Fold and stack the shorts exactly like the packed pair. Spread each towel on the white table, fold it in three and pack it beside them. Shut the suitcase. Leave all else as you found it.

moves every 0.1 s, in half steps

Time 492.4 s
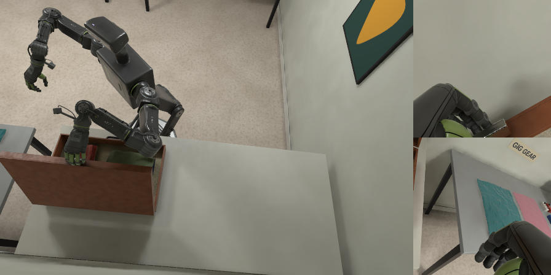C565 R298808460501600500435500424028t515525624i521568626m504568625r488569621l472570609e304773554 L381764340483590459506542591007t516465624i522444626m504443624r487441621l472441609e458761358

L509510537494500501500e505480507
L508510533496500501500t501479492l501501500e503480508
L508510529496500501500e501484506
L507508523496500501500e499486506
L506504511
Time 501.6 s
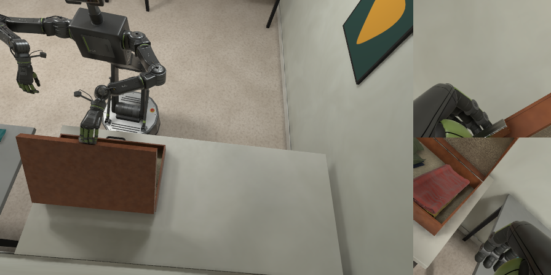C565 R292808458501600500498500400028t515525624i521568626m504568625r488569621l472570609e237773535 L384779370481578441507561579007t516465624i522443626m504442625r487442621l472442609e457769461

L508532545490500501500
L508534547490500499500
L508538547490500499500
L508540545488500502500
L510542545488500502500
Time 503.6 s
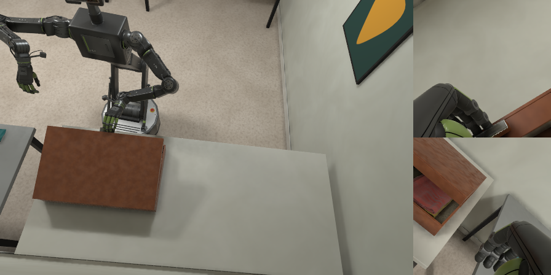C565 R292808458501600500498500400028t515525624i521568626m504568625r488569621l472570609e237773535 L387830409478545413506589545007t516466625i522444625m504443624r487443621l472443609e472807473

L508546513492498499500e490524501
L508542511492498499500t500477491i498511496e490524503
L508542511492500499500e490524503
L507540509492498499500
L507538507494498499500
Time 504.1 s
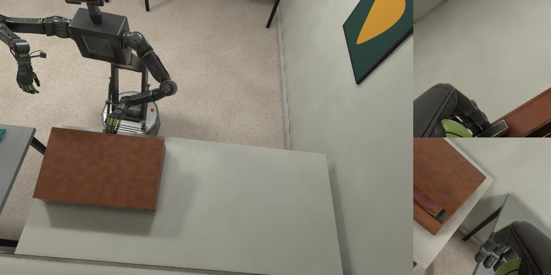C565 R292808458501600500498500400028t515525624i521568626m504568625r488569621l472570609e237773535 L387841413478538410506593537007t516466625i520444626m504443624r487443621l472443609e469814474

L509532505494498499500
L508530503494498499500
L508526503496498499500
L508516501498498498500
hold
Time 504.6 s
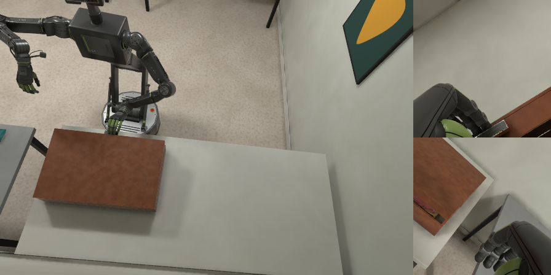C565 R292808458501600500498500400028t515525624i521568626m504568625r488569621l472570609e237773535 L387847414477533409506594533007t516466625i520444626m504443624r487443621l472443609e467819475

Lt499477491r500500501
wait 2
L506504499m501502500r501502499
L504508499500498500500
L504510499498498500500
L504510499498498498500
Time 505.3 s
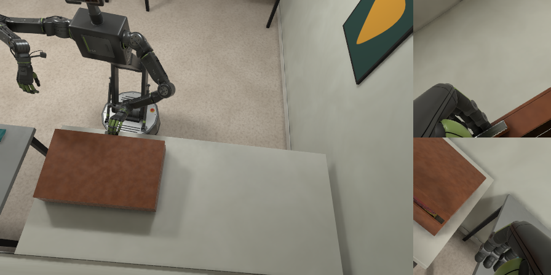C565 R292808458501600500498500400028t515525624i521568626m504568625r488569621l472570609e237773535 L387849414477532408505595532008t516466625i520444626m505442625r488443621l472443609e466821475

L506510499498498498500
L506510499
L506510499498498498500t499477491i500510497r499500500
L506510499e493500495
L506510499
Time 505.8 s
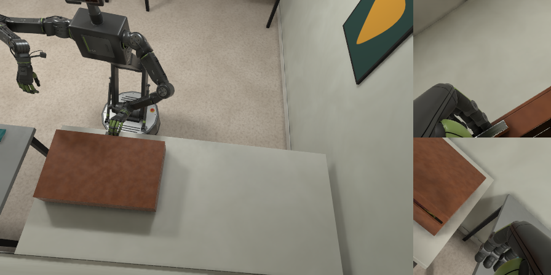C565 R292808458501600500498500400028t515525624i521568626m504568625r488569621l472570609e237773535 L387852415477530407506595530008t515466625i520443626m505442625r487442621l472443609e465822475

L504508499498498498500
L504510499
L506510499498498500500
L506510499
L504510499498500498500
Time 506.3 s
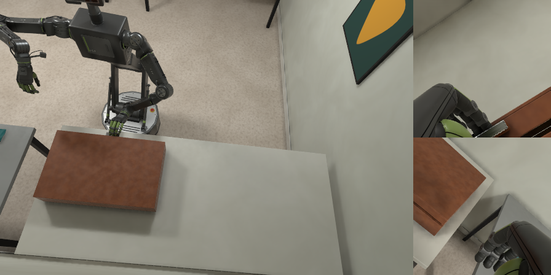C565 R292808458501600500498500400028t515525624i521568626m504568625r488569621l472570609e237773535 L387855415477528407505596528008t515466625i520443626m505442625r487442621l472443609e463824475

L504510499
L506510499
L506510499498498500500
L504510499
L504508499498498498500
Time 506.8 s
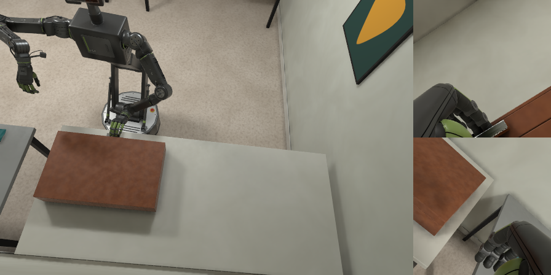C565 R292808458501600500498500400028t515525624i521568626m504568625r488569621l472570609e237773535 L387858415477526406505597525008t515465625i520443626m505442625r487442621l472443609e461826476

L506510499
L506514497i500512496r501502499
L504516497500498498500i500513495m500505498
L504520497500498498500
L504498497504500499500
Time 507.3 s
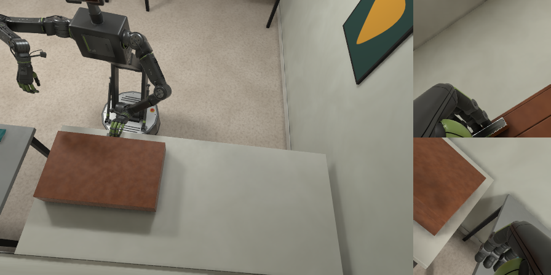C565 R292808458501600500498500400028t515525624i521568626m504568625r488569621l472570609e237773534 L387859415478523405505597522007t515463624i522440627m505440626r488440622l472443609e460828476

Lt499481492m500508497l501501500
L504498497502500500500
Lm500505498r500502499
hold
hold
L504500497502498498500t500489496i499507498m500502499r500501500
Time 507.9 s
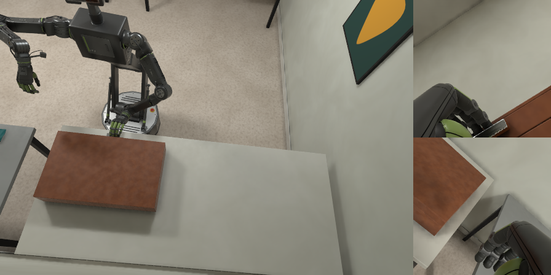C565 R292808458501600500498500400028t515525624i521568626m504568625r488569621l472570609e237773535 L387858415477524406505597524007t515464624i522442626m505441625r488442621l473444609e461827476

Lt500501500i500501500m500501500r501500500
Lt500502500i500498500m500498500r500498500l500498500
Lt500504500i500496500m500496500r500495500l500495500
Lt500509500i500487500m500491500r500491500l499488500
Lt500510500i500486499m500489500r500491500l500490500
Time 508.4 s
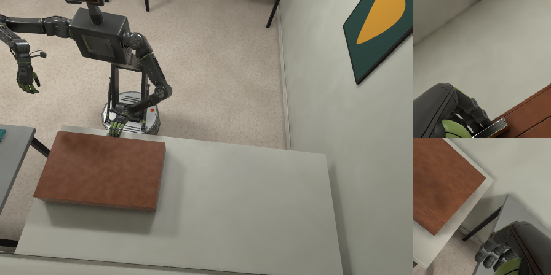C565 R292808458501600500498500400028t515525624i521568626m504568625r488569621l472570609e237773535 L387859415478525406506597524017t515470625i521438626m505438625r488436621l473438609e461827476

Lt500507500i499487499m499486500r500493500l500490500
Li499492499m499488500l500494500
Li500501500m499490501
Li500504500m500498501
Lm500505501
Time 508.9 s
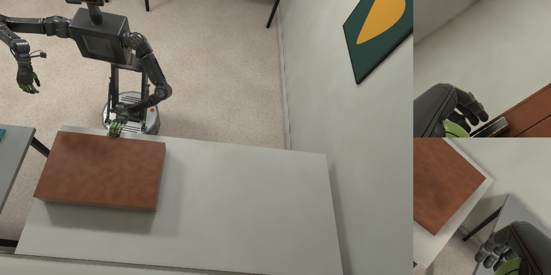C565 R292808458501600500498500400028t515525624i521568626m504568625r488569621l472570609e237773535 L388859415478525406506597524036t515477625i521428625m504423625r488429621l473428609e461827476

Lt500499500i500502500m500506500
Lm500504500
Lm500502500
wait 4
L502500502m500501500
hold
L502498500
L502498500
hold
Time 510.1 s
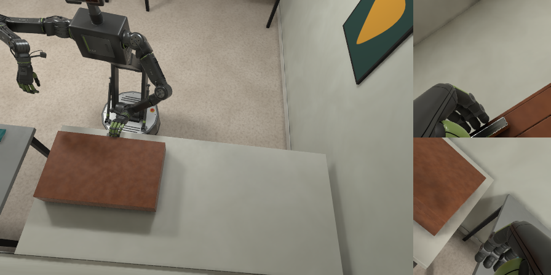C565 R292808458501600500498500400028t515525624i521568626m504568625r488569621l472570609e237773535 L388859415478525406506597524031t515476625i521430625m504430625r488429621l473428609e461827476

L503498504
L502498514
L501498526m501501500
L502496532498502502500
L503494534m500499500
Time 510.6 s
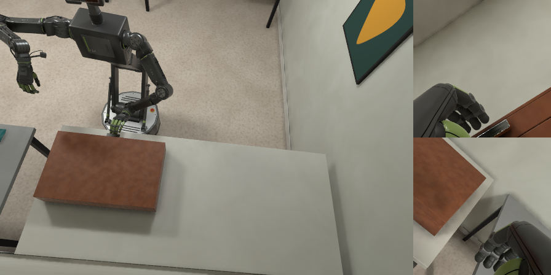C565 R292808458501600500498500400028t515525624i521568626m504568625r488569621l472570609e237773535 L388858420477524406505597524031t515476625i521430625m505430625r488429621l473428609e462828478

L503492538m499500500
L505494538
L505496524
hold
hold
L500498500
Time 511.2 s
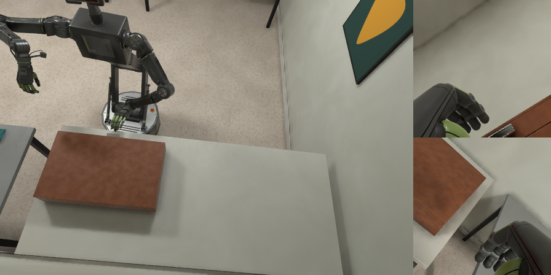C565 R292808458501600500498500400028t515525624i521568626m504568625r488569621l472570609e237773535 L388858426477524406505597524031t515476625i521430625m504430625r488429621l473428609e464828480

Le497494494
hold
Rt500489500i500511500m500511500r500511500l501511500 L504496512504500501500t500512500i500489500m500488500r500488500l500488500
Rt500477500i500523500m500523500r500519501l500523498 L508492529510500501500t500524500i500477500m500479500r500481501l500478499
Rt500471500i500532499m500531500r500530501l498528495 L516488540512500498500t500529500i500471500m500471501r500469501l499473494
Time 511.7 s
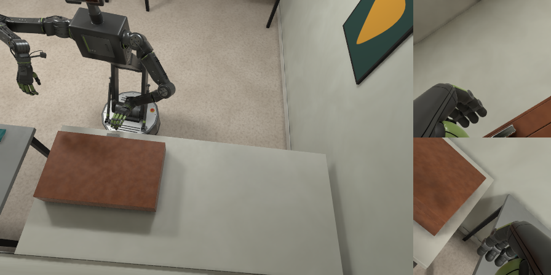C565 R292808458501600500498500400061t515510625i521586626m504585625r488584622l472588609e237773535 L389857430477529407505596529064t515493625i521412626m504414626r488414622l472409609e466827480

Rt501476499m500526500r500525500l500520493 L520486544512500498500t500522499i500479499m500477500r500478500
Rt500483498m500516500r500516499l501511495 L522486541514500498500t500514498i500490499m500484499l500492496
Ri500505499r500508499l501505497 L521486536514500498500i500495499r500494499l500496498
L520486532514500500500i500497499e528480510
L520486530514502500500e527476508
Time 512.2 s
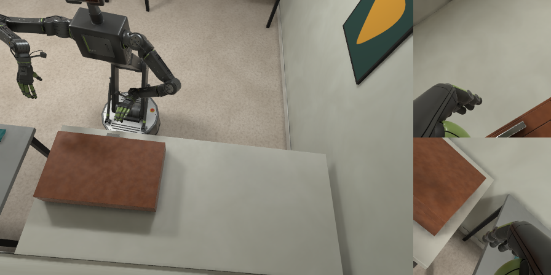C565 R292808458501600500498500400096t515488623i521605624m504606626r487607622l473601604e237773535 L395854440478541412506591541096t515512623i521396625m503393625r488393622l472396603e474823484

L522486525516500498500
L521486523516500498500
L521488521514500500500
L521488519512500498500
L518488516512500498500
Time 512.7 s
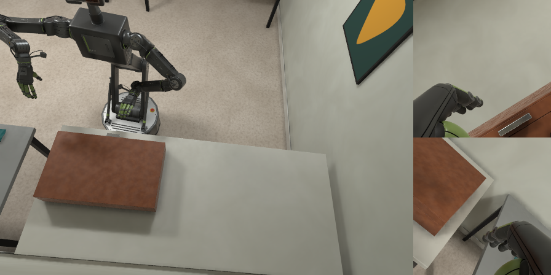C565 R292808458501600500498500400096t515487623i521605624m504606626r487607622l473601604e237773534 L400851445478554418508584553096t515512623i521399626m503393625r488393622l472396602e482817489

L518490514512500500500
L517490510512500500500
L517490508510500499500
L513492506508500499500
hold
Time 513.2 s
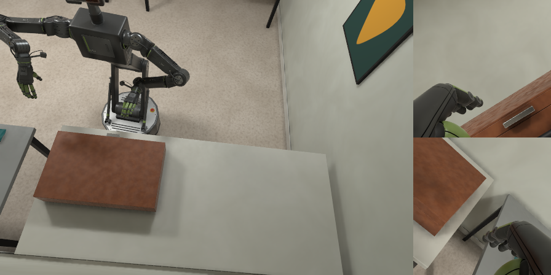C565 R292808458501600500498500400096t515487623i521605624m504606626r487607622l473601604e237773534 L404850448479561424508579561096t515512623i521399626m503393625r488393622l472396602e487811492

hold
hold
L500498502
hold
hold
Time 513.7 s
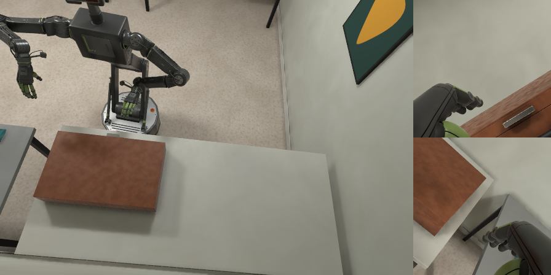C565 R292808458501600500498500400096t515487623i521605624m504606626r487607622l473601604e237773534 L404850448479561424508579561096t515512623i521399626m503393625r488393622l472396602e487811492

hold
hold
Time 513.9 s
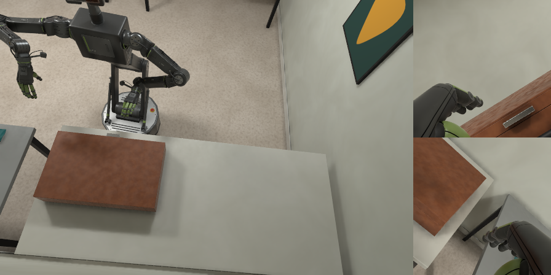C565 R292808458501600500498500400096t515487623i521605624m504606626r487607622l473601604e237773534 L404850448479561424508579561096t515512623i521399626m503393625r488393622l472396602e487811492

hold
hold
hold
hold
hold
hold
hold
R502498502
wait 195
done
